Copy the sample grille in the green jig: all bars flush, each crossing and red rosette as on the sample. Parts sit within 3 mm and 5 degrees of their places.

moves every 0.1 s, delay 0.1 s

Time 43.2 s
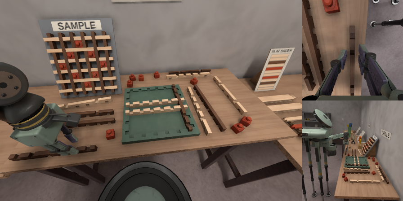C547 R436588285501600500511500401027e420559202 E493547

R501507500e504495496
R501513500e504498495
R501510500e502501497
R500504500
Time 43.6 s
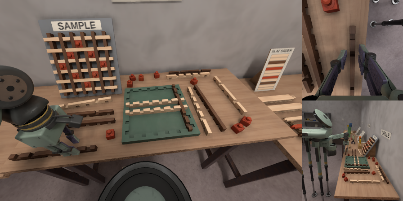C547 R436590285500600500511500401027e421558201 E493547

hold
hold
R500506500
R500512500
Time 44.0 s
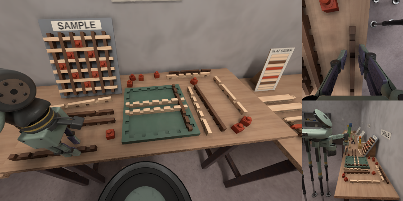C547 R436591285500600500511500401027e421558200 E493547

R500513500e497512502
R500509500e496513503
R500505500
hold
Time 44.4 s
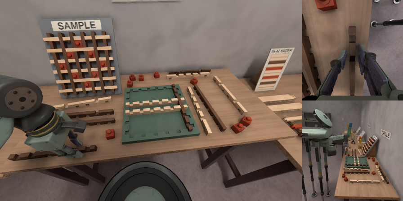C547 R436596285500600500511500401027e420563200 E493547

hold
R500500500500500501479
hold
R500500500500500500500
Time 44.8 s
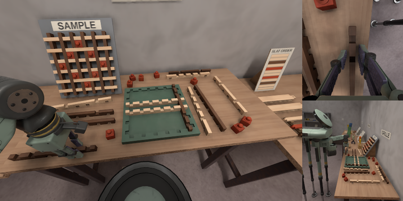C547 R436596285500600500511500401027e420563200 E493547

hold
hold
hold
hold
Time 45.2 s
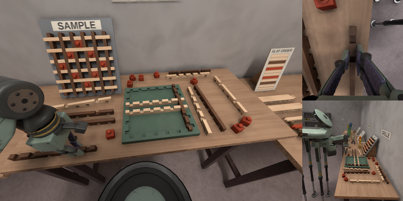C547 R436596285500600500511500401014e420563200 E493547

hold
hold
hold
R500490500e504486499
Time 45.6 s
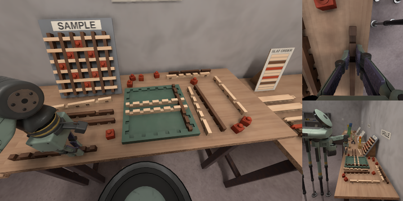C547 R436596285500600500511500401013e420563200 E493547

R501478502500499500500e504478501
R504465507500495500500e508460505
R510460516500489500500e512445511
R519472530500479500500e504451527
